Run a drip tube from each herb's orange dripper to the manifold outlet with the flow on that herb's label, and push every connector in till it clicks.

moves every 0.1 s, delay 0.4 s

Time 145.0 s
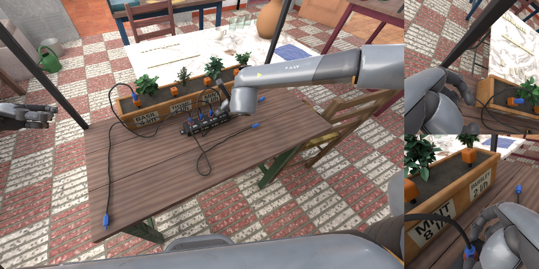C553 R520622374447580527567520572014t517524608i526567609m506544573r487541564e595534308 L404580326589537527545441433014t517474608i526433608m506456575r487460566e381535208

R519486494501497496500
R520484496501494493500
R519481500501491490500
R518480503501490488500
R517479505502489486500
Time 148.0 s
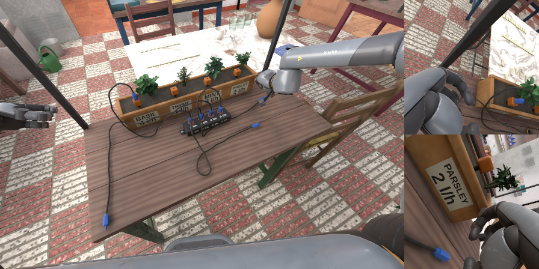C553 R571617401539584538456481588013t517525608i526567609m506544575r487540566e600527302 L404580326589537527545441433014t517474608i526433608m506456575r487460566e381535208

hold
R499505500
R498512501
R497518501
R498521502500501500500
R500519502
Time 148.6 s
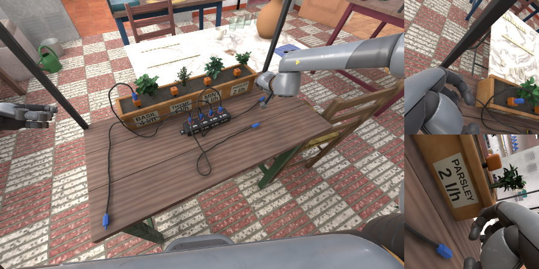C553 R571619402540583539453482586013t517525608i526567609m506544575r487540566e599528303 L404580326589537527545441433014t517474608i526433608m506456575r487460566e381535208

R501515501
R501510501
R501506501
R500504500
hold
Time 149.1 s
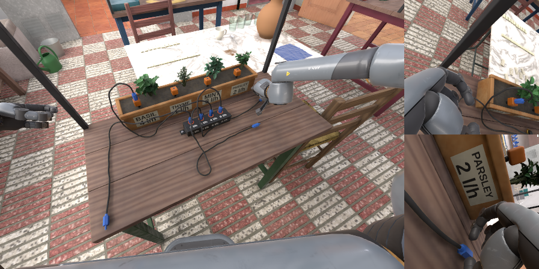C553 R571629402541583538454483587013t517525608i526567609m506544575r487540566e597534306 L404580326589537527545441433014t517474608i526433608m506456575r487460566e381535208

hold
Rt502502501i500498500
Rt501504501i499495500
hold
Rt501504500i499495500
Ri499495500
hold
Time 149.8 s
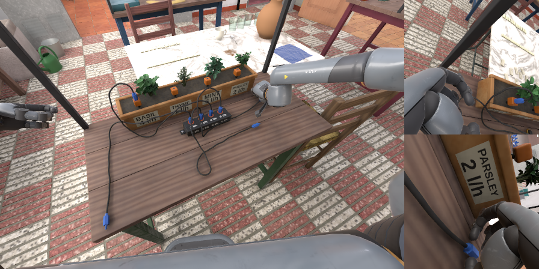C553 R571631403541583538454482587013t516526607i526566609m506544575r487540566e597536307 L404580326589537527545441433014t517474608i526433608m506456575r487460566e381535208

Rt501502500i500495500
Rt501498500i500495500
Rt501501499i500498499
Rt501505498i500496497m500500497r500500497
Rt502509497i500494496
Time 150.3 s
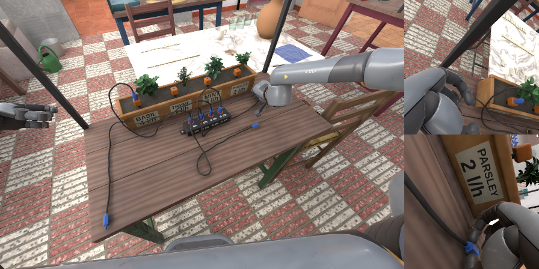C553 R571630403540583539454482587005t516530607i525559609m506544575r487540566e597536307 L404580326589537527545441433014t517474608i526433608m506456575r487460566e381535208

Rm500500497r500500497
Rt501508498i499492497m500500497r500500497
Rm500500497r500500497
Rt501508497m500500497r500500497
Rt502508497m500500497r500500497
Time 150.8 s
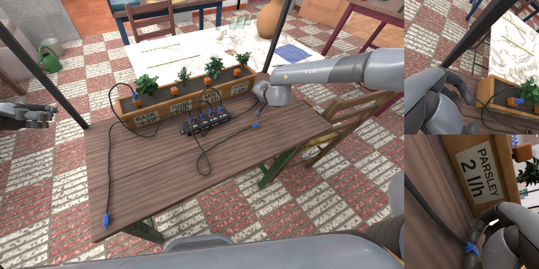C553 R571631403540583539454482587003t517531606i525557608m506544573r487540564e597536307 L404580326589537527545441433014t517474608i526433608m506456575r487460566e381535208

hold
Ri499492496m500500497r500501498
hold
R501501499m500500497r500501499
R501497499
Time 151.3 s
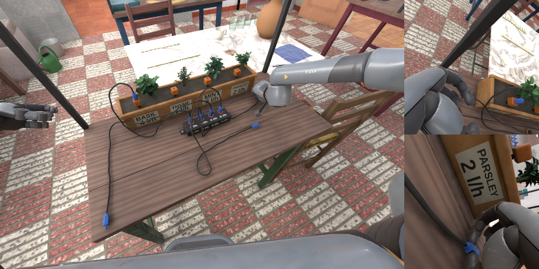C553 R571630403540583539454482587002t516532607i525557608m506544568r487540560e597536307 L404580326589537527545441433014t517474608i526433608m506456575r487460566e381535208

R501489499500500500500m500501498r500501499
R500480499501501502500t502505499i500494497
R498475497501504505500t502503499i500496498r500501499
R495474495500506508500
R494476494500508511500t501503499m500500501e506487491
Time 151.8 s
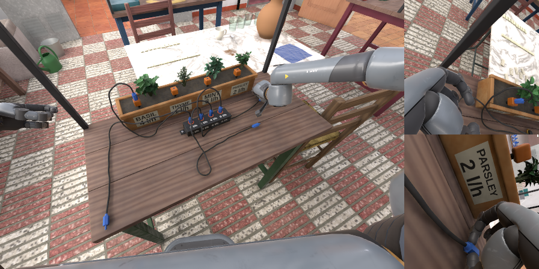C553 R571630403540583538454482587002t516532607i525557609m506544564r487542557e597536306 L404580326589537527545441433014t517474608i526433608m506456575r487460566e381535208

R493479492501510513500e508490490
R492480491501511515500
R492480491501512515500
R492480491501512515500
R492480491501511515500
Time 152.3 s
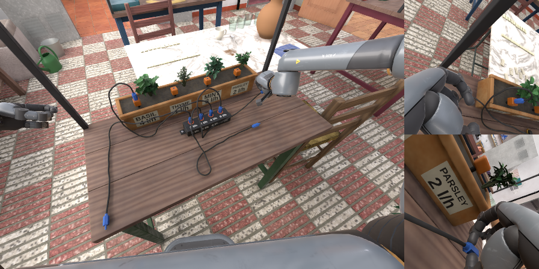C553 R568617400532588536466475591003t517531607i525557609m506545564r486543556e601529302 L404580326589537527545441433014t517474608i526433608m506456575r487460566e381535208

R492480491501511515500
R492480491501511515500
R492481491501511515500
R490482491501511515500
R487485492501511515500
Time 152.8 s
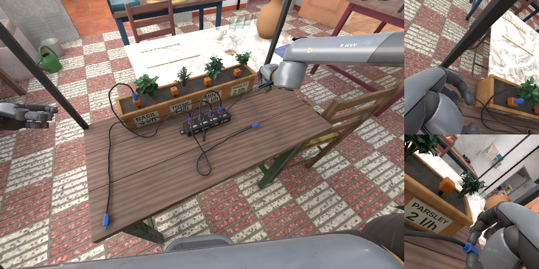C553 R563606395512594532495468595003t517531607i525557609m506545564r486543556e606526295 L404580326589537527545441433014t517474608i526433608m506456575r487460566e381535208

R485488494501511514500
R481492496501511514500
R478495496501511515500
R477496496501511515500e493499508
R477496496501511515500
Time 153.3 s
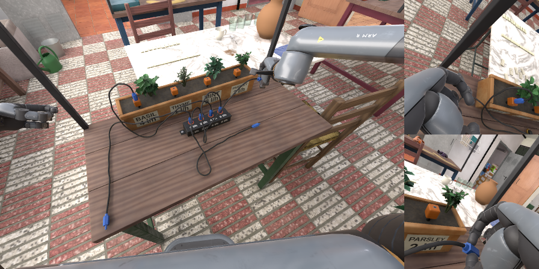C553 R556596390492594534525469592003t517531607i525557609m506545564r486543556e610525291 L404580326589537527545441433014t517474608i526433608m506456575r487460566e381535208

R476496496501511515500
R477495496501511515500
R478495497501511515500
R478496497501511515500
R477496496502511515500
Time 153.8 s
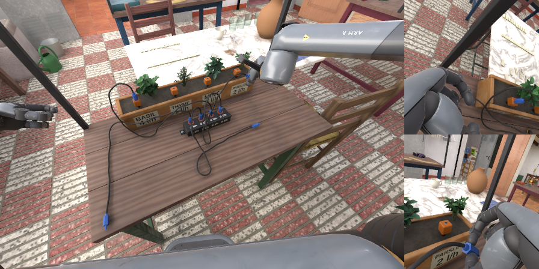C553 R544593388473588539551479583003t516531607i525557609m506545564r486543556e607525294 L404580326589537527545441433014t517474608i526433608m506456575r487460566e381535208

R476495496502511515500
R476496496501511515500
R477496497501511515500e488502511
R478497498501510515500e487502511
R479499499501510515500
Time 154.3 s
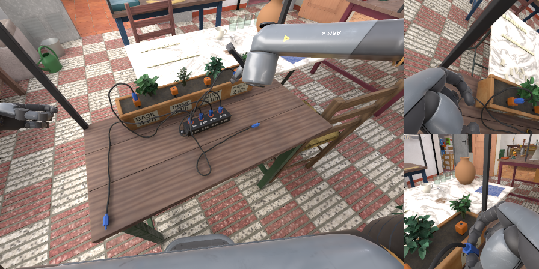C553 R531590386459577548572495570003t516531607i525557609m506545564r486543556e603527299 L404580326589537527545441433014t517474608i526433608m506456575r487460566e381535208

R482502501501510514500
R486505504501509512500
R492506505501506509500
R495504504501504505500
R498502502500502502500
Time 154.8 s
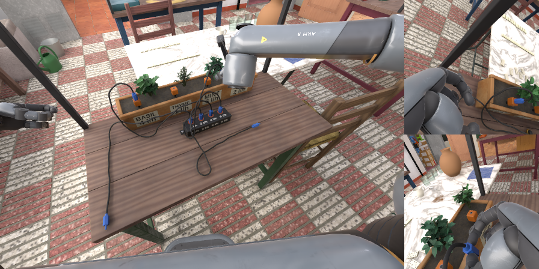C553 R518589385449563559583516554003t516531607i525557609m506545564r486543556e596529305 L404580326589537527545441433014t517474608i526433608m506456575r487460566e381535208

hold
hold
R498502504500500501500
R494503509501500502500
R490505515
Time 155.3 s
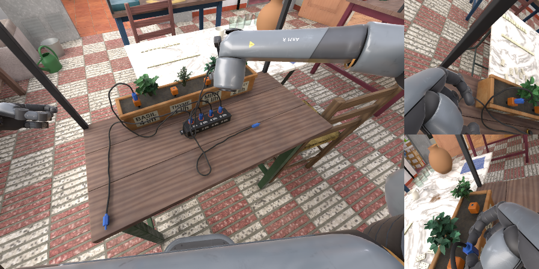C553 R514590387448556564585525546003t516531607i525557609m506545564r486543556e592532309 L404580326589537527545441433014t517474608i526433608m506456575r487460566e381535208

R487506519501500502500
R486507519502500502500
R488507516502500502500t502505498i500495497r500500501
R493506510i500495498
R498505504
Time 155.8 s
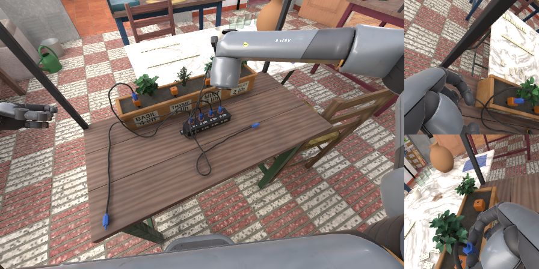C553 R511592392447555565584527547003t516531607i525557609m506545564r486543556e589534311 L404580326589537527545441433014t517474608i526433608m506456575r487460566e381535208

R500505501t501505499
R500505500
R500505500
R500504499
Rt502506498i500494497
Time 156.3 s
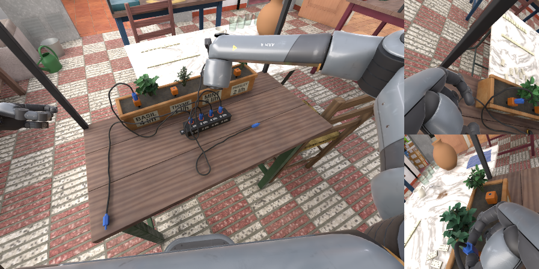C553 R507596398446552566584528547003t516531607i525557609m506545564r486543557e583538314 L404580326589537527545441433014t517474608i526433608m506456575r487460566e381535208

Rt502507498
Rt502508497i500493496r500500499
Ri500492496
Rt502511495i499489494
Rt503517492i499484490r500500501
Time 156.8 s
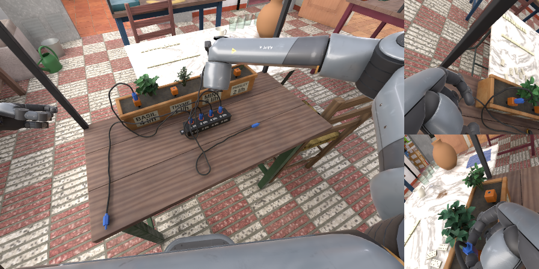C553 R506597398445552566584528547003t516531608i525557609m506545564r486543557e583539315 L404580326589537527545441433014t517474608i526433608m506456575r487460566e381535208

R500503500t504519491i499483488
Rt504519491i499482488r500501500
R501504500r500500499
R502505501m500500499
R502506501
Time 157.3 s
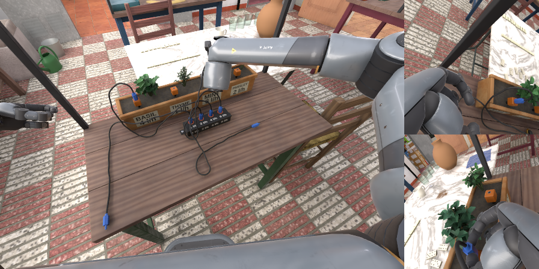C553 R506597398445552566584528547002t516532607i525556610m506545564r486543557e583539315 L404580326589537527545441433014t517474608i526433608m506456575r487460566e381535208

R502507501
R502508501
R502510501
R502512501
R502514501
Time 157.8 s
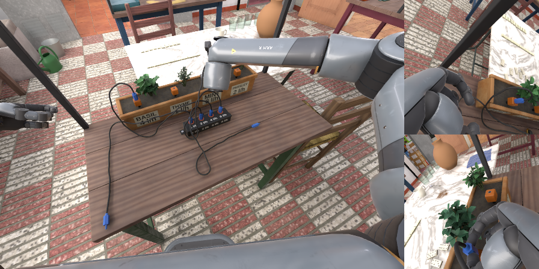C553 R506597398445551566583528548001t515533607i525556610m506545563r486543556e583539315 L404580326589537527545441433014t517474608i526433608m506456575r487460566e381535208

R503516502
R503517502
R503518501
R504518501
R503516502
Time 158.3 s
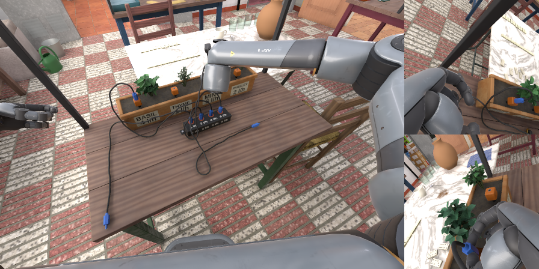C553 R506598399445551566583528548001t516532607i525556610m506545563r486543556e582540316 L404580326589537527545441433014t517474608i526433608m506456575r487460566e382535209

hold
hold
R503510502
R502506501
R502502500
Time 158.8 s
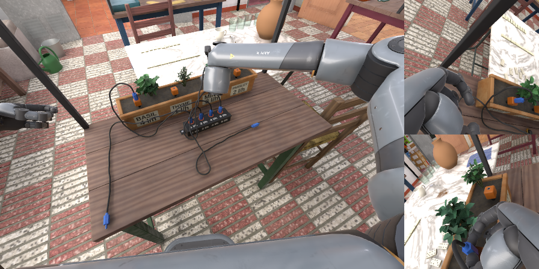C553 R506600399445551566583528548002t516532607i525556610m506545563r486543556e582541316 L404580326589537527545441433014t517474608i526433608m506456575r487460566e381535209

R502498500
R501498500
hold
hold
Rt503510496i499490494
R502499500t501500500i500499500
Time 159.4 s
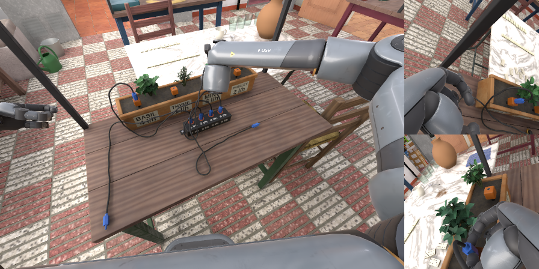C553 R506599398445552566584528547001t515532607i525556610m506545563r486543556e583540315 L404580326589537527545441433014t517474608i526433608m506456575r487460566e382535208

Rt500499500i500501500
Rt500498500i500502500
Rt500498499i500503499
Rt500498500i500503500
Rt502492500i501510499m500499504r500499504
Rt503491501m500500506r500499505
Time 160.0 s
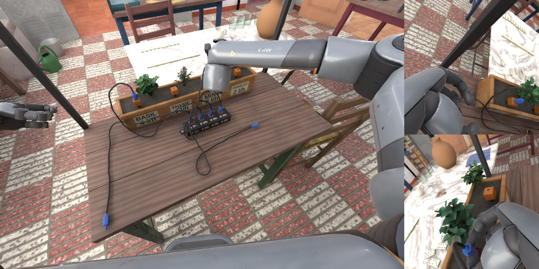C553 R506599398446552566584528547003t515531608i525556611m506545563r486543556e583540315 L404580326589537527545441433014t517474608i526433608m506456575r487460566e381535208

Rt503494500m500500506r500499505
Rt501500500m500500506r500499505
Rt500504500m500500505r500499505
R500500499t500504500m500499505r500499504
R502498497
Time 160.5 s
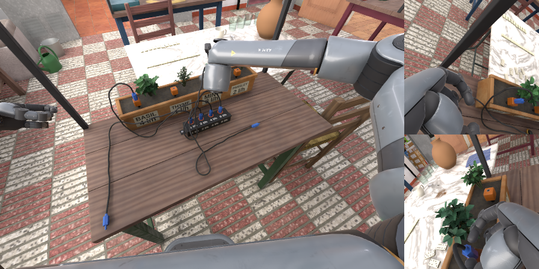C553 R507599398446552566584528547015t516523608i526565610m506544567r487542559e583540315 L404580326589537527545441433014t517474608i526433608m506456575r487460566e381535208

R505495493
R509492489500499500500r500500501
R514489485500498499500i500499500e515488491
R516489483499496496500
R517491482498493492500
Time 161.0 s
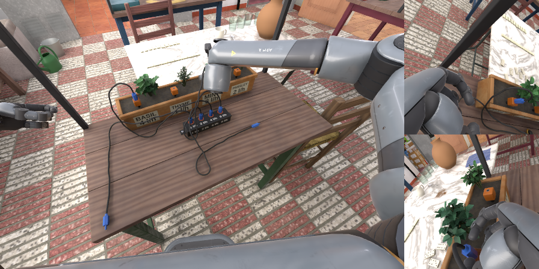C553 R507598398446552566584528547014t517525608i526568609m506543575r487540566e583540315 L404580326589537527545441433014t517474608i526433608m506456575r487460566e381535208

R517494483498491489500
R518495484498489487500
R518495485497487486500
R518495485497487486500
R518496484497487486500
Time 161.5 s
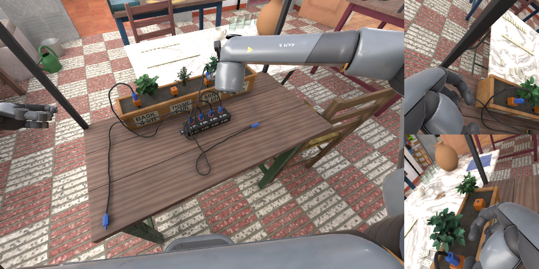C553 R514593389445556562582523552013t517526608i526567609m506543575r487540567e592534309 L404580326589537527545441433014t517474608i526433608m506456575r487460566e381535208

R518497485497487486500
R517499486497487486500
R517504487497488486500
R517508489497488486500
R517511491496487486500
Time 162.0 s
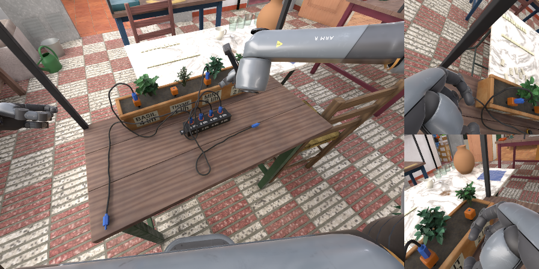C553 R524591380449573546571505570013t517526608i526567609m506543575r487540567e603527300 L404580326589537527545441433014t517474608i526433608m506456575r487460566e381535208

R518513492497487486500
R518514491497487486500
R517514491497487486500
R516513491497487486500
R516514491497488486500
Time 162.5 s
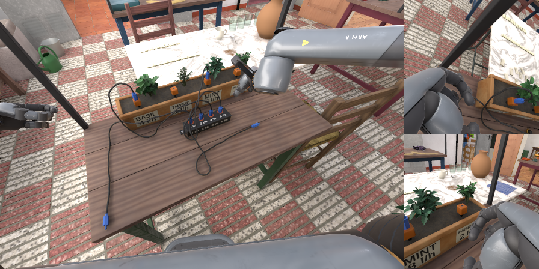C553 R534595373462587531552493585013t517526608i526567609m506543575r487540567e609525292 L404580326589537527545441433014t517474608i526433608m506456575r487460566e381535208

R516514491497488486500
R516515491497487486500
R514516492497487486500
R512518493497487486500e499499501
R509519494497487486500e498500504
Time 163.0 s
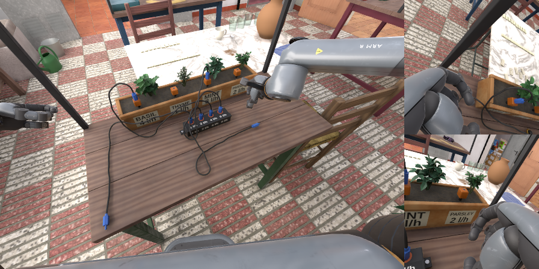C553 R544603368481596519527487595013t517526608i526567609m506543575r487540567e613525287 L404580326589537527545441433014t517474608i526433608m506456575r487460566e381535208

R507519494497488487500e497501506
R507519494498489488500e497502506
R506515496498491490500e497501505
R504510497498494493500
R502505499499497496500
